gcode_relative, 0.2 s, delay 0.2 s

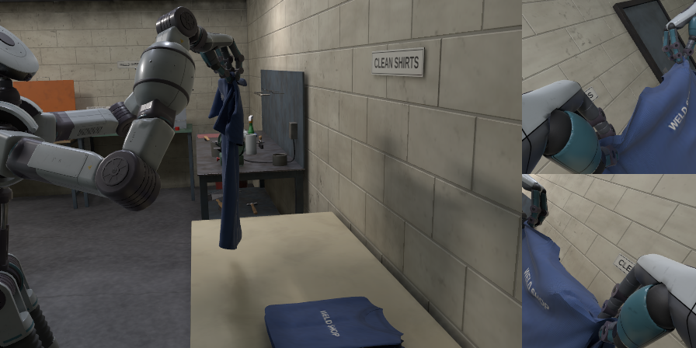R 668 -249 743, 44 24 -87, 77 40 50, 0, tips 20 48 153, 31 66 156, 5 64 154. L 749 127 750, 27 -43 -86, -47 72 -51, 0, tips 23 -52 151, 31 -69 156, 6 -63 153. Base. Camera 233 -1720 774, 33 92 -22, 94 -34 -3

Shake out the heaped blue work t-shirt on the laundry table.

T1 G91 G1 X-17.1 Y3.4 Z-27.1
T2 G91 G1 X-16.9 Y5.0 Z-27.1
